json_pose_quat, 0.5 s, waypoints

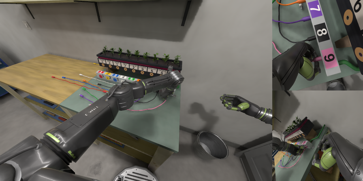R 517 -384 116, -3 98 -21, 100 3 -1, 8, tips 17 30 106, 18 64 107, 6 44 74, -10 40 66, -22 39 60. L 612 -126 30, 35 -55 -76, -5 -82 57, 3, tips 14 -36 105, 18 -63 108, 6 -45 63, -10 -43 56, -22 -42 51. Base. Camera 104 13 505, 72 15 -68, 20 -98 0
{"right": {"position": [0.517, -0.384, 0.116], "rotation": [0.453, -0.545, -0.554, -0.436], "gripper": 0.008, "thumb": [0.017, 0.030, 0.106], "index": [0.018, 0.064, 0.107], "middle": [0.006, 0.044, 0.074], "ring": [-0.010, 0.040, 0.066], "little": [-0.022, 0.039, 0.060]}, "left": {"position": [0.612, -0.126, 0.030], "rotation": [0.296, 0.939, 0.029, 0.175], "gripper": 0.003, "thumb": [0.014, -0.036, 0.105], "index": [0.018, -0.063, 0.108], "middle": [0.006, -0.045, 0.063], "ring": [-0.010, -0.043, 0.056], "little": [-0.022, -0.042, 0.051]}, "base": [0.000, 0.000, 0.000]}

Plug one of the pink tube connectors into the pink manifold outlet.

{"right": {"gripper": 0.009, "thumb": [0.017, 0.029, 0.107], "index": [0.017, 0.064, 0.107], "middle": [0.006, 0.044, 0.075], "ring": [-0.010, 0.041, 0.066], "little": [-0.021, 0.039, 0.060]}, "left": {"position": [0.605, -0.118, 0.043], "rotation": [0.297, 0.939, 0.027, 0.174], "gripper": 0.007, "thumb": [0.014, -0.033, 0.106], "index": [0.018, -0.065, 0.108], "little": [-0.021, -0.042, 0.051]}}
